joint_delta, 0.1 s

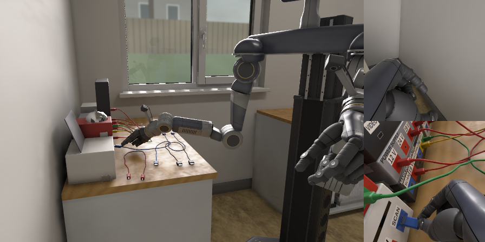R joints 59 14 -23 87 -28 -49 118, 461 -601 802, 80 -31 -52, -45 -88 -16, 0, tips 13 47 123, 16 54 126, 6 45 63, -10 43 56, -22 42 51. L joints -1 27 20 121 4 -91 47, 527 265 995, 56 -47 -68, -65 -76 -1, 18, tips 15 -24 124, 15 -71 125, 6 -43 74, -10 -40 66, -21 -39 60. Torso joints 522. Base. Camera 934 436 1175, -60 -76 -23, -78 62 0

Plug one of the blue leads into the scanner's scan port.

R502497501507504499493500t505521489i505474487m500500500r500499501l500500500 L500500500501500500500501t500500500i500500500m500500500r500500499l500500500 B500500500
